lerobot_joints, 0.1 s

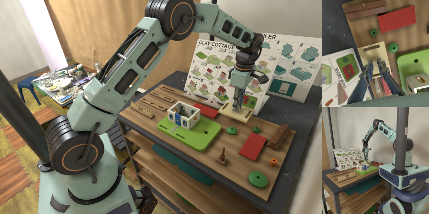R joints -8 50 -1 70 1 60 75, 646 76 88, 1 1 -100, -93 -36 -1, 17. Torso joints 309. Base. Camera 113 -353 598, 30 74 -61, 89 -45 -11
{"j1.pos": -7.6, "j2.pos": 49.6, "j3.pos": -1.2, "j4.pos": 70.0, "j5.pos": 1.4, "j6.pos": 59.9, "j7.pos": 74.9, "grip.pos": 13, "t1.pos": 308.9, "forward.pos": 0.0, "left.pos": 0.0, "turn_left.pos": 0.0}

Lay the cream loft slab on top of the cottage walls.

{"j1.pos": -9.7, "j2.pos": 42.9, "j3.pos": -1.4, "j4.pos": 76.5, "j5.pos": 1.4, "j6.pos": 60.3, "j7.pos": 76.7, "grip.pos": 0, "t1.pos": 308.9, "forward.pos": 0.0, "left.pos": 0.0, "turn_left.pos": 0.0}
